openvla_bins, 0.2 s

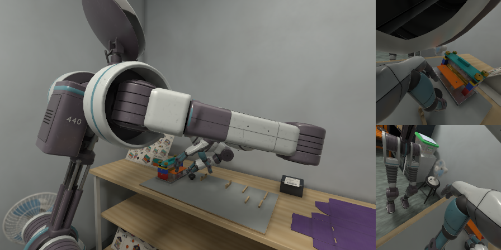R 29 238 982, -3 99 14, -100 -4 4, 119, tips 21 -28 144, 30 144 145, 5 144 145. L 35 301 1266, -50 59 63, 76 -5 65, 39, tips 22 -17 153, 22 -99 155, 9 -54 92. Camera 550, 4 -99 -14

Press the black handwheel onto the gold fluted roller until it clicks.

128 128 128 128 128 128 255 128 128 128 128 128 128 128 128 128 128 128 127 128 128 128 83 128 128 128 128 128 128 128 128 128
